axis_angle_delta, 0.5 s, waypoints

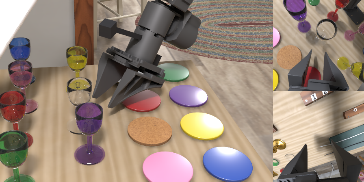R 398 -293 120, -4 5 -100, 7 100 5, 75. L 305 384 41, -40 -36 -84, -66 75 -1, 40. Camera 297 -206 422, 9 84 -53, 100 -8 5

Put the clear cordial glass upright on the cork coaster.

left position: -3.7 -3.1 -1.8; rotation: -0.59 0.81 0.05 5.8; gripper: 4.0
